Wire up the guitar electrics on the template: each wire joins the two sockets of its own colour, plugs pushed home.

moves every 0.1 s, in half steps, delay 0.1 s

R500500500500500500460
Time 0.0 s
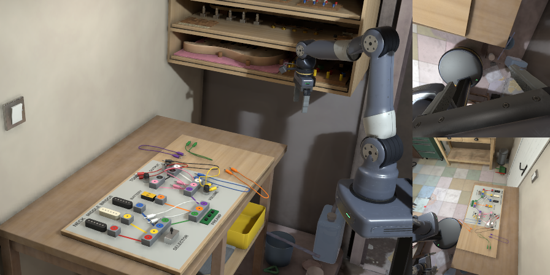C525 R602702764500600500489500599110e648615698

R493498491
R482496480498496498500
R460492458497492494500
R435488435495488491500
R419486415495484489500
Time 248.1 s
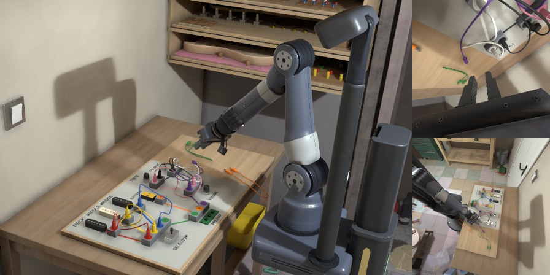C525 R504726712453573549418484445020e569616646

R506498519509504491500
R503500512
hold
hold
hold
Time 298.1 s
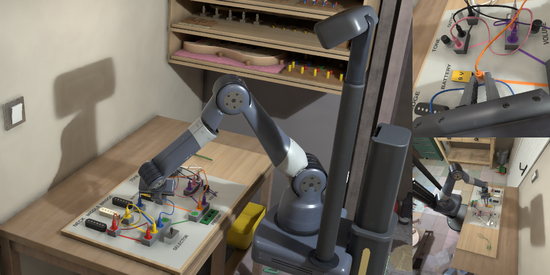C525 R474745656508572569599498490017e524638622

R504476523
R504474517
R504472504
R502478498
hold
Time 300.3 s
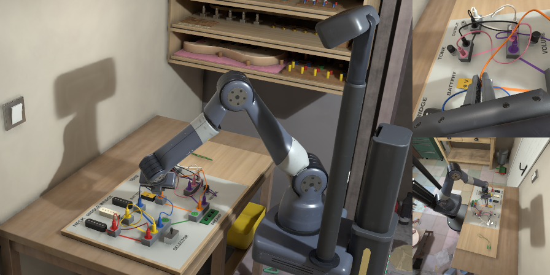C525 R474740659508570571599499490006e526636623

R502508500
R502502500
hold
hold
R502502500500500500511
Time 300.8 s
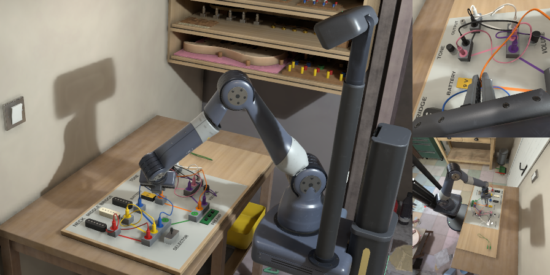C525 R474740659508572569599498490006e527635623

hold
hold
R502500500
R502494496
R501484488
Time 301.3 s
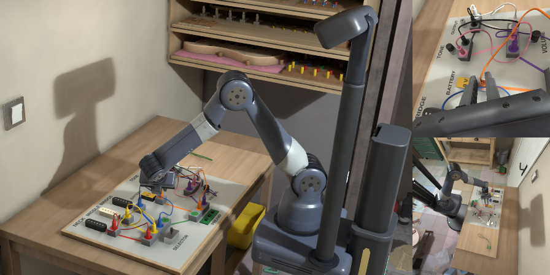C525 R474741659508572569599498490017e527635623

R500466482
R500448478
R501442486500504504500
R504446504499510508500
R509462527501520514500
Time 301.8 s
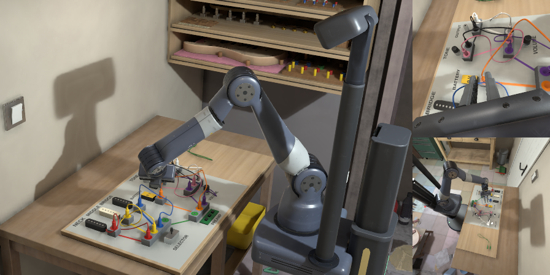C525 R474730655508572569599500489017e532631622

R513482548503534525500
R516496560505542531500
R517500564504546535500
R517498568504548537500
R519498568506550537500
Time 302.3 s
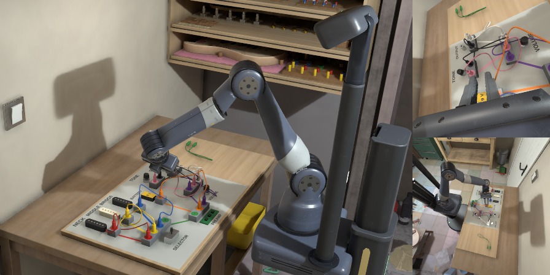C525 R477726667513573567588523458017e535628628

R519500568508550535500
R517500568508548535500
R517498568508548537500
R517498568510548537500
R517498568512548537500
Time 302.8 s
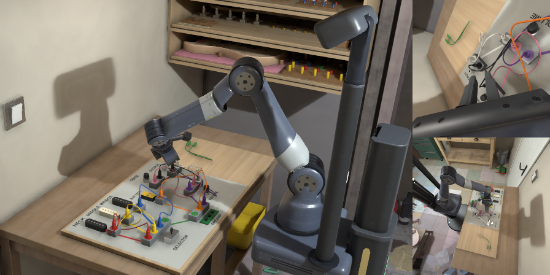C525 R481726686519574565547551428017e535629637

R517498566512548537500
R519500566512548537500
R519500568512548537500
R517498568512548537500
R517498566514548538500
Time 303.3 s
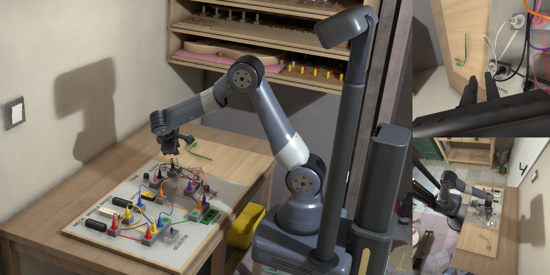C525 R485726705523574564490567426017e536630645

R517498566514548538500
R519498566514546538500
R517500568516546538500
R517500566516546538500
R517498566516546538500
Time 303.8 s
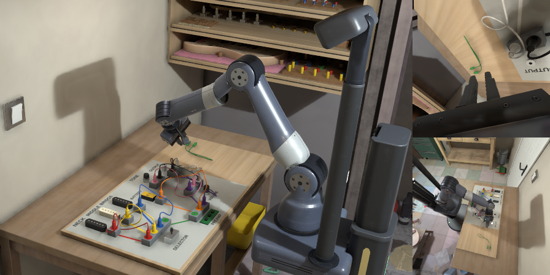C525 R490726723526574563438562452017e536633654

R519498566516546538500
R517498568518546538500
R517498566518544538500
R517498566518544536500
R517498566518544538500
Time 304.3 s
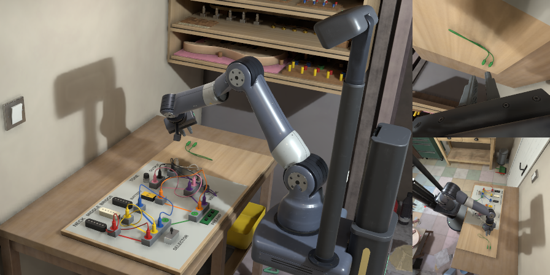C525 R494726742527573563407538496017e536636664

R518506562518540536500
R516514558516536534500
R511532545513528526500
R507552527508518515500
R505562513505510509500
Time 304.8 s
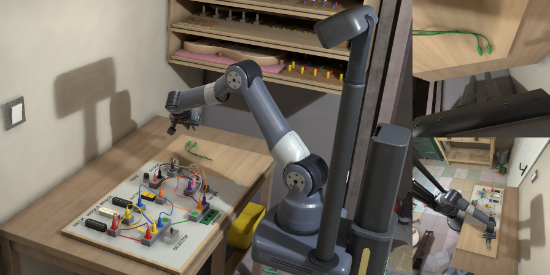C525 R498730758527572564406505534017e536643673

R504564504
R502554498
R500536498
R500516498
hold
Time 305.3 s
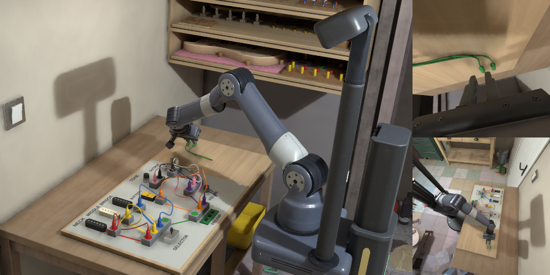C525 R498745760528571565408501539017e532650677

R502500498
hold
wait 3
R502496498
R502496496
hold
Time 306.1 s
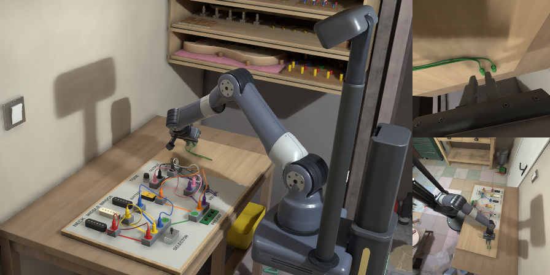C525 R498746760528571565408501538017e531651678

hold
hold
R505500509
R508504519
R511506529500498500500
R514508536
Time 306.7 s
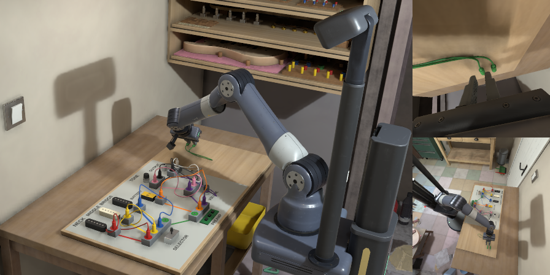C525 R499747762528571565408501538017e532651679

R513508530
R506510515
R503514506
R502518502
R502516498
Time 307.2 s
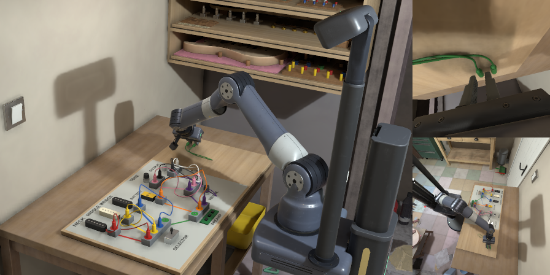C525 R501750768527571565407501537017e532655683

R502510498
R502504498
R502500498500498500503
hold
hold
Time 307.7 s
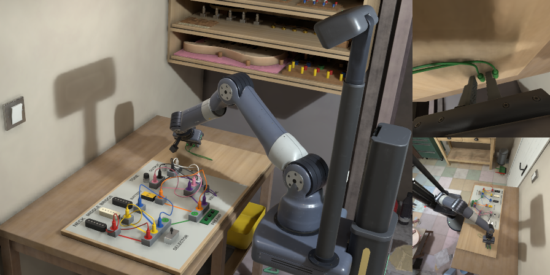C525 R501752768527571565407501537020e532656683

R500502500500500502480
hold
hold
R500502500500500500500
hold
R500502500
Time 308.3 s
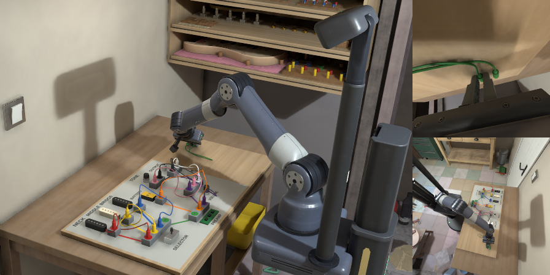C525 R501752768527571565407501537010e532656683

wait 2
R500482500
R500456500
R502420500498496496500
R502396498497490490500
R502402498492478481500
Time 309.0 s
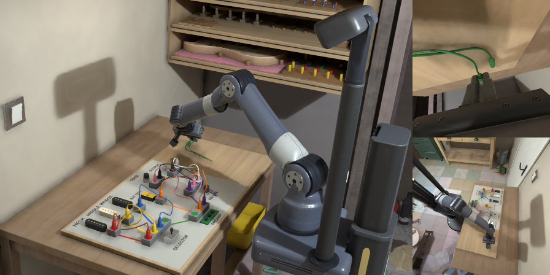C525 R501743768527571565407503536010e534651681

R502420498489468471500
R502436500486462464500
R500442498484458460500
R502442500484456458500
R502442498484454460500
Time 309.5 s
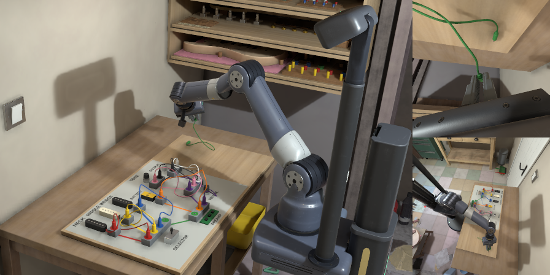C525 R500722768526571565405531504010e539642676

R502442498484454460500
R502442500486454460500
R502444500484454460500
R502442498484454458500
R502442498486454460500
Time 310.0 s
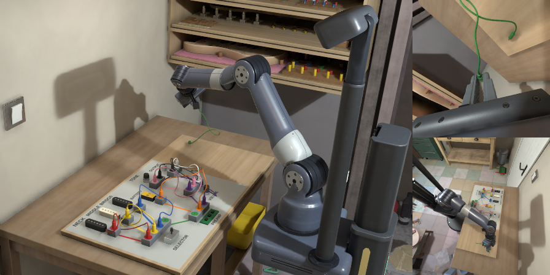C525 R500706768525572565431560459010e543637672

R502444498486454460500
R502442500486454460500
R502446500486454462500
R502444500486452462500
R502442498488454461500
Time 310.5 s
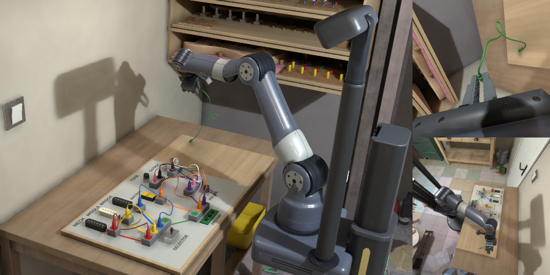C525 R500691768522572565482569430010e546633670

R500442498488452461500
R500444498488452461500
R502442500490452463500
R502444498490452463500
R502444498490452461500
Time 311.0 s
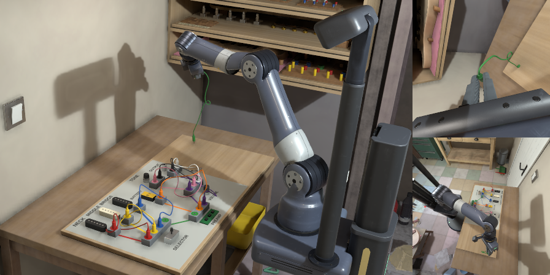C525 R500675768518573566539556427010e548631668

R502442498492450461500
R502442498492450461500
R505442494492452461500
R507444489494452461500
R512446479494452461500
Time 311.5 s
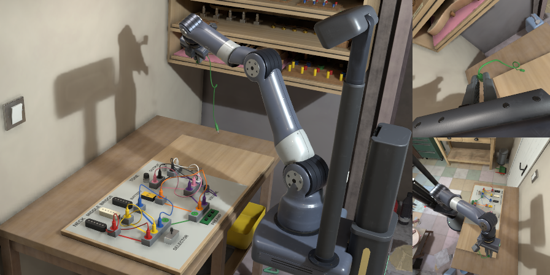C525 R500660767513573567584528454010e550630667

R517450470494458465500
R522458462493466469500
R525472452494478479500
R530486443495490487500
R535494433497498494500
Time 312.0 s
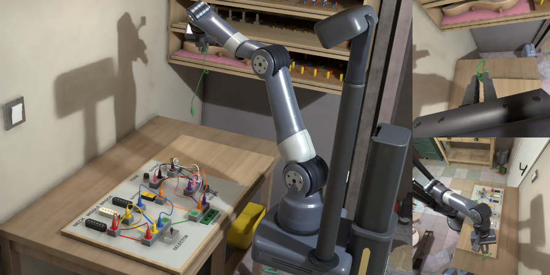C525 R504648759510574567599499487010e556624660

R538498428496502496500
R543498418496504498500
R548500411496504498500
R550500405
R548500407500502500500
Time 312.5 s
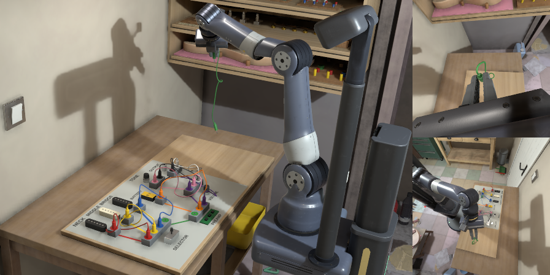C525 R515647738514575565599494486010e570615643

R546498412502500502500
R543498420502498502500
R538500430502498502500
R533500439502498502500
R528500449502498502500
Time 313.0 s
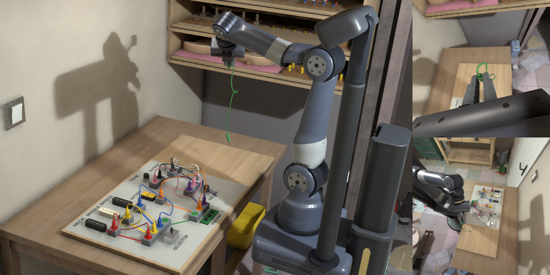C525 R527647714512573567599495487010e589612626

R523500454504496504500
R518500464
R515500473502498502500
R507500487
hold
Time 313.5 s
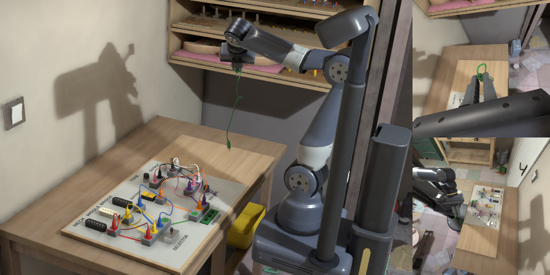C525 R533647703508572569599498489010e601614619

hold
hold
hold
R500500502
R500502504
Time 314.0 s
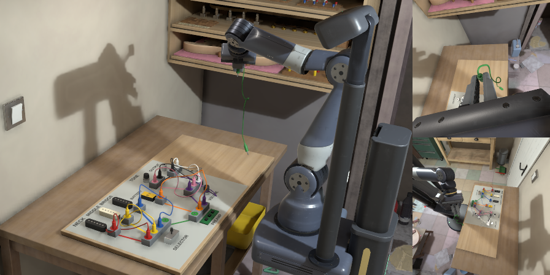C525 R534647702508572569599498490010e602614619

hold
hold
hold
hold
R502498496500498502500
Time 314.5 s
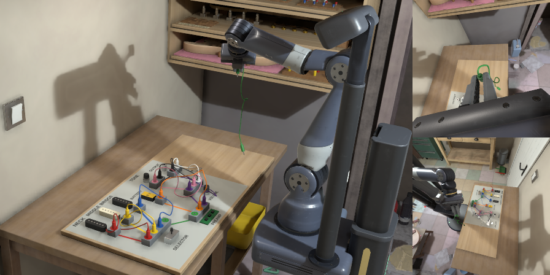C525 R533647703508572569599498490010e601614619

R503498494
R502500496
hold
R502500500
hold
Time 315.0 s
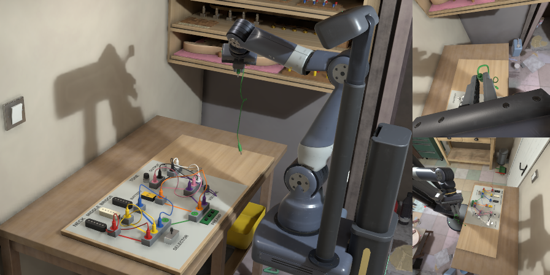C525 R534647702507572569600499490010e602614619

hold
hold
hold
hold
hold
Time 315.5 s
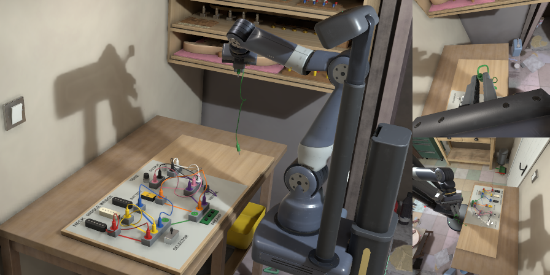C525 R534647702507572569600499490010e603614618

hold
hold
hold
hold
hold
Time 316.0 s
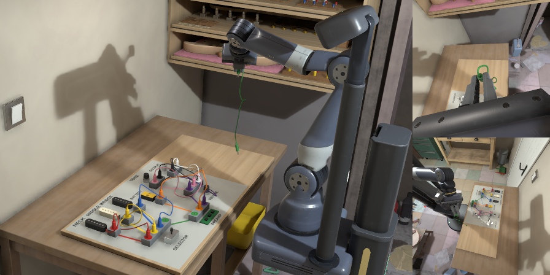C525 R534647702507572569600499490010e603614618

hold
hold
hold
hold
hold
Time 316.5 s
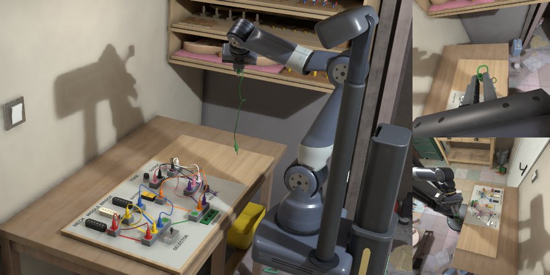C525 R534647702507572569600499490010e603614618

hold
hold
hold
hold
R498512498
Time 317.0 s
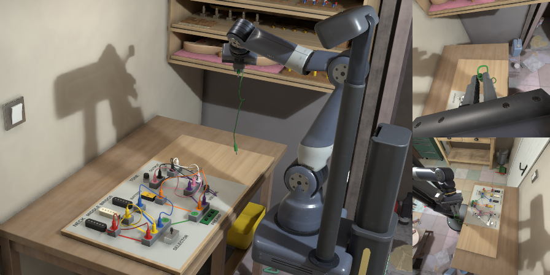C525 R534647702507572569600499490010e603614618

R497530494
R494554485
R490576479
R488592477
R487598474500500500500
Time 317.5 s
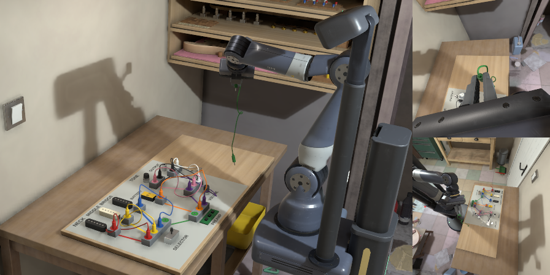C525 R532661698508572569600499490010e604614619

R487594472
R485586468498500502500
R479570455
R472554441496498502500
R466548426496498502500
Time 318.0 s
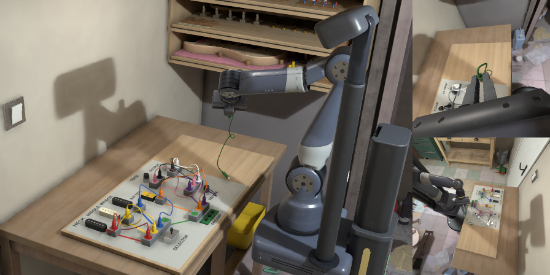C525 R528683688507572569599500490010e601614623

R461546417496498502500
R459542415
R459542415498500500500
R460542419500502498500
R464542424502502496500
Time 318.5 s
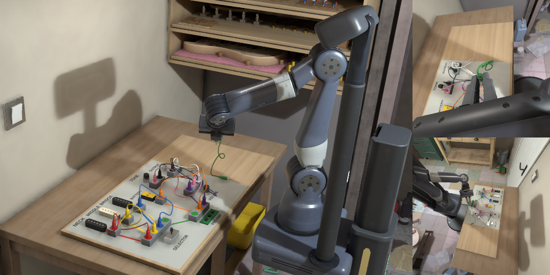C525 R517696665507572569600500491010e590612628

R466546426
R465550430500498498500
R465554430
R465560428
R469564434
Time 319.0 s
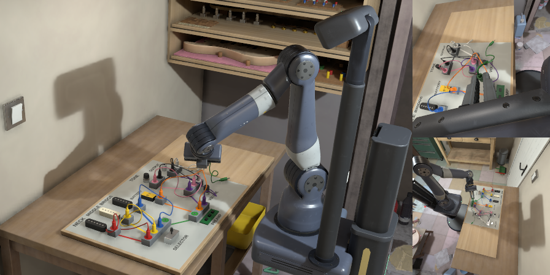C525 R508709644508570571600498491010e569614623

R475566447498502502500
R485570468
R493574487500500502500
R498570498
R502564500
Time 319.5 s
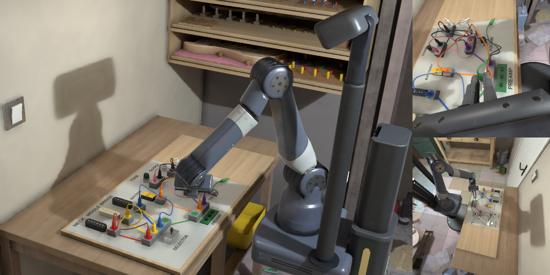C525 R503729634508570571599499490010e550621613

R502546500
R502528502
R502512502
R502502502
hold
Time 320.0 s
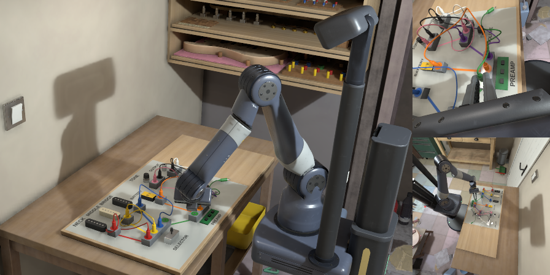C525 R503738634508570571600499490010e542626610

hold
R504504500
R504508498498502500500
R504508500
R502508502
R502508500
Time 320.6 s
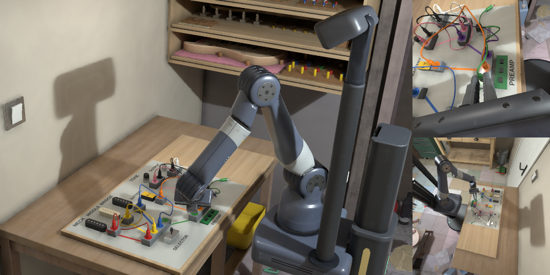C525 R503740634509571570599499489010e541626610

R502508500
R502508502
R502508502
hold
hold
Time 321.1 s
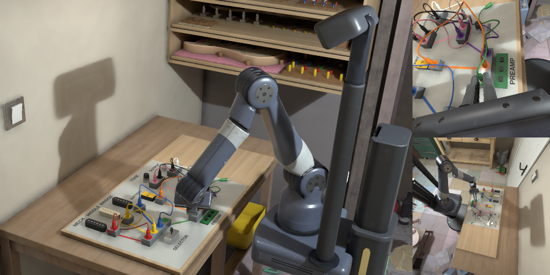C525 R503742634508571570599499489010e540628609

hold
hold
R502508502
R502516502
R502520502
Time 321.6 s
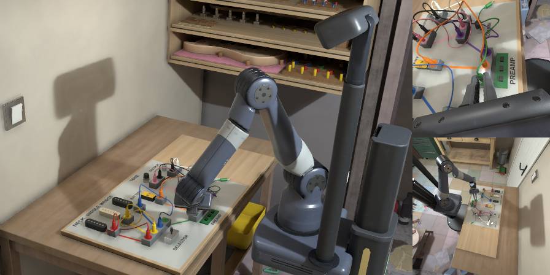C525 R503743634508571570599499489010e539628609

R502522502
R502524502
R502522502
hold
hold
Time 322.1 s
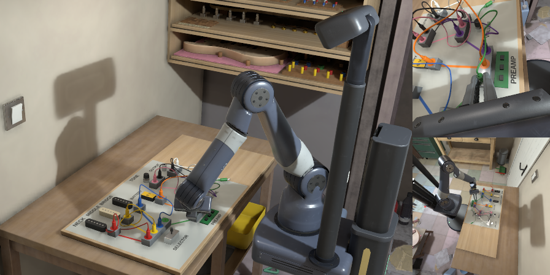C525 R503744634508569572599499489010e537630608

R502516502
R502510502
R502508502
R502504502
hold
hold
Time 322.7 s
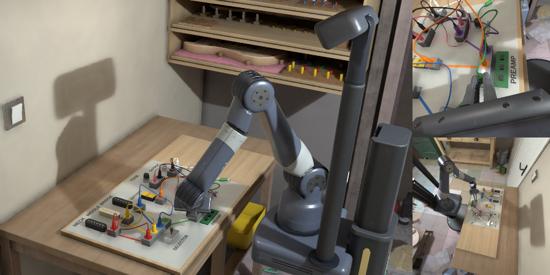C525 R503744634508570571599499489010e537630608

R502504502498500500510
R502504502498500500507
hold
hold
R502494496498500500504
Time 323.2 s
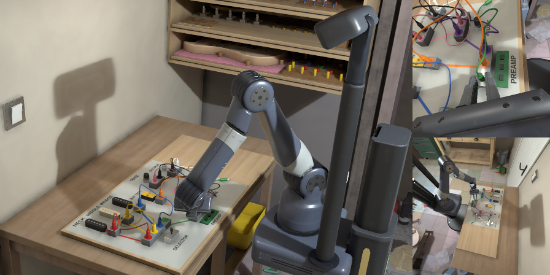C525 R503745634509570571599499489017e537630608

R501486490
R500464482
R498434478
R502420482500504504500
R504424498501510508500
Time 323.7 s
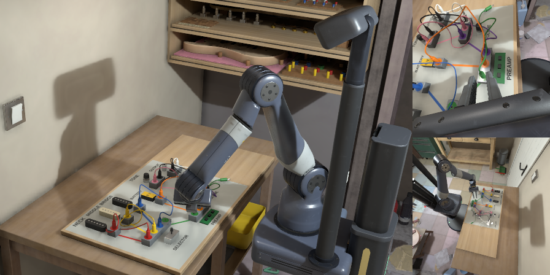C525 R503734630508571570599499489021e543626609

R509446513504518517500
R512476523505528527500
R515494530505534531500
R517500532505538533500
R517500530506540537500
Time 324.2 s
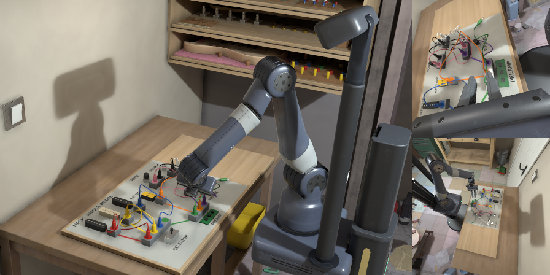C525 R505725634510570570592521467021e552620614

R519500530506540537500
R517500532506540537500
R517498532506540537500
R517498532506540537500
R519500532506542537500
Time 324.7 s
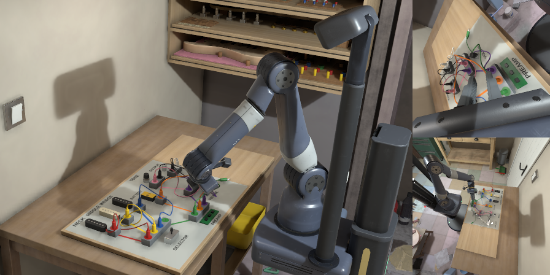C525 R510725642512570571560551439021e554619617

R519500532506542537500
R517498530508540537500
R517498530508542537500
R517500532508542537500
R517500532508542537500
